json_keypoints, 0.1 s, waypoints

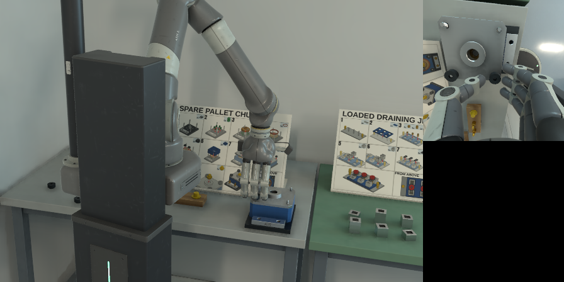R 346 -189 858, -3 -1 -100, -97 -24 3, 34, tips 0 -29 176, 30 27 178, 0 28 179, -30 27 178. Base. Camera -1125 -732 1575, 85 41 -34, 44 -90 3
{"arm": {"points": [350.2, -188.0, 977.6, 372.6, -182.2, 856.7, 320.0, -195.2, 858.5], "thumb": [0.0, -29.2, 175.6], "index": [30.3, 26.8, 178.1], "middle": [0.0, 28.3, 178.6], "ring": [-30.3, 26.7, 177.8]}, "base": [0.0, 0.0, 0.000]}

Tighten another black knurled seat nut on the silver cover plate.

{"arm": {"points": [349.5, -186.0, 977.5, 369.9, -174.1, 856.7, 321.9, -201.4, 858.5], "thumb": [0.0, -29.6, 175.7], "index": [30.3, 27.1, 178.2], "middle": [0.0, 27.3, 177.6], "ring": [-30.3, 26.9, 177.9]}, "base": [-0.1, 0.0, 0.000]}
